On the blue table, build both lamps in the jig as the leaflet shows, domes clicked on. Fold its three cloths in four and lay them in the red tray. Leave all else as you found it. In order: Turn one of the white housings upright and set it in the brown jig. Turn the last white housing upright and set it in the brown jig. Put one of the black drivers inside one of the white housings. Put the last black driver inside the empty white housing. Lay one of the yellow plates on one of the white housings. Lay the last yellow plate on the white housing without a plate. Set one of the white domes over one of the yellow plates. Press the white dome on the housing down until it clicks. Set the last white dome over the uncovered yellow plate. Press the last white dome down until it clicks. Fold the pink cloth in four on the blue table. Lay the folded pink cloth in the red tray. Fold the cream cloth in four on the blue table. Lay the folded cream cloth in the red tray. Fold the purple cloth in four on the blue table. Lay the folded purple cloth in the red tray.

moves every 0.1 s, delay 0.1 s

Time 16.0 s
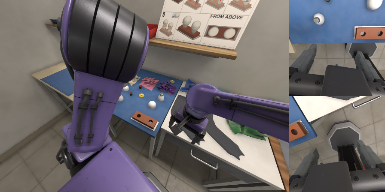C546 R541602296500600500575500434094e571513225 L464585364500600500575500434094e488510286 E542545

hold
E492490
E473465
E447431
E423400
E409382
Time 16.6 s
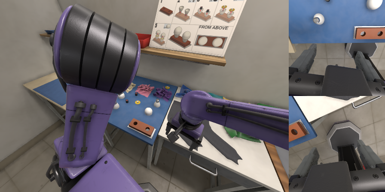C537 R533605298500600500582500443094e571516232 L448588357500600500582500443094e482513283 E535536

E410382
E425402
E451436
hold
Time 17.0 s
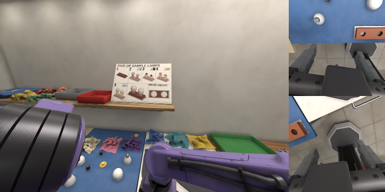C513 R509615303500600500596500472094e566526251 L410598333500600500596500472094e466523272 E517512

hold
hold
hold
hold
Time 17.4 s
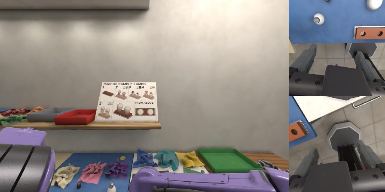C506 R502617304500600500598500480094e564529257 L401600324500600500598500480094e462526269 E511506

hold
E501502
E506517
E516544
E529579
E541612
E550637
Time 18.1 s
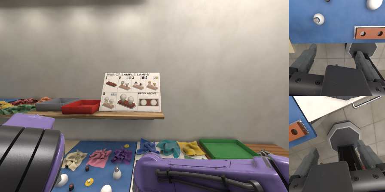C517 R507613303500600500597500474094e566524253 L408596331500600500597500474094e465521272 E515516

E554650
E554649
E549635
E540608
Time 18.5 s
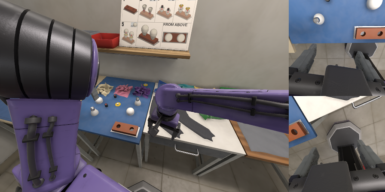C547 R522601304500600500590500456094e569513244 L429584350500600500590500456094e474510281 E526546

E526572
hold
hold
hold
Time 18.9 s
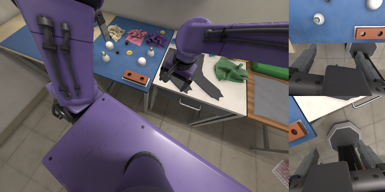C569 R532595307500600500583500444094e571506241 L446578365500600500583500444094e481503291 E534568

hold
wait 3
B500500502
B500500507
B500500515
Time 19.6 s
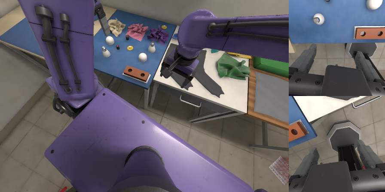C569 R532595307500600500583500444094e571506241 L447578365500600500583500444094e481503291 E534569

B500500524
L499500500 B500500531
R499500500 B500500538
L499500500 B500500544
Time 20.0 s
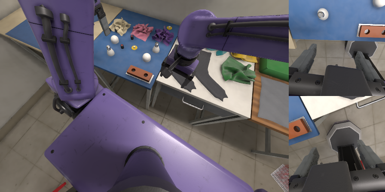C569 R532595307500600500583500444094e571506241 L447578365500600500583500444094e481503291 E534569

L499500499 B500500551
B500500557
R499500500 B500500563
L499500500 B500500568
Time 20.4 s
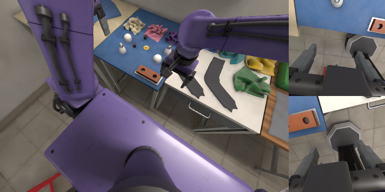C569 R532595307500600500583500444094e570506242 L446578365500600500583500444094e480503291 E534569

B500500573
B500500577
B500500581
B500500584
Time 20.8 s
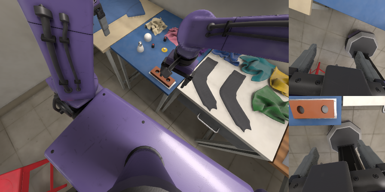C569 R532595307500600500583500444094e570506241 L446578365500600500583500444094e481503291 E534569

B500500587
L499499499 B500500589
B500500591
B500500592
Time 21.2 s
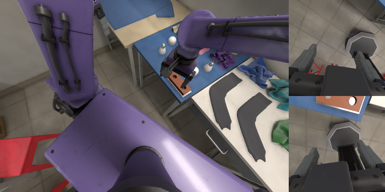C569 R532595307500600500583500444094e571506241 L446578365500600500583500444094e481503291 E534569

B500500592
L500500500 B500500591
B500500590
B500500588
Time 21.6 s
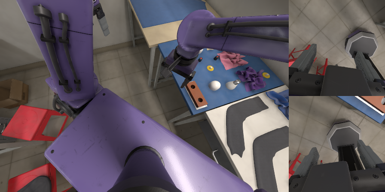C569 R532595307500600500583500444094e571506241 L446578365500600500583500444094e481503291 E534569

B500500586
B500500582
B500500579
B500500574
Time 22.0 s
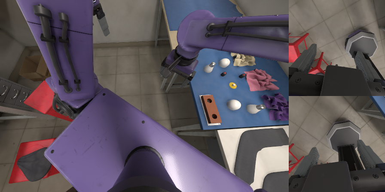C569 R532595307500600500583500444094e570506243 L446578365500600500583500444094e479503291 E534569

B500500570
L501500500 B500500565
B500500559
B500500553
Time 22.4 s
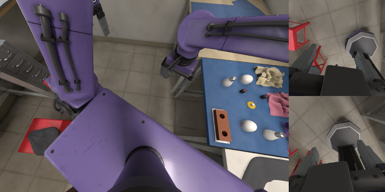C569 R532595307500600500583500444094e571506241 L446578365500600500583500444094e481503291 E534569

B500500546
B500500540
L501499500 B500500533
B500500526
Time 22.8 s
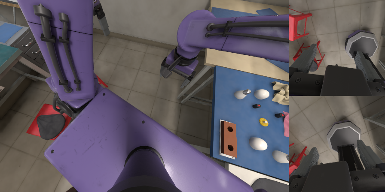C569 R532595307500600500583500444094e571506241 L446578365500600500583500444094e481503291 E534569

R501500500 B500500518
L501500500 B500500511
L502500500 B501500504
B507500500
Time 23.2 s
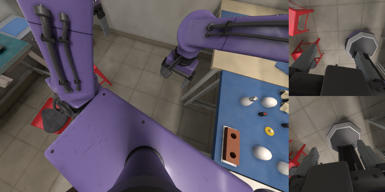C569 R532595307500600500583500444094e571506241 L447578365500600500583500444094e481503291 E534569

B517500499
B529500499
B539500500
R502501502 B548500499
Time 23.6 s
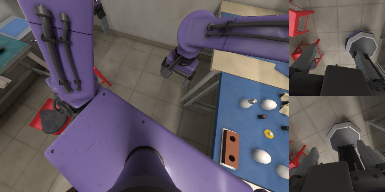C569 R532594307500600500583500444094e571506242 L447577366500600501583500444094e482503292 E534569

B556500500
B562500500
B567500500
B571500499
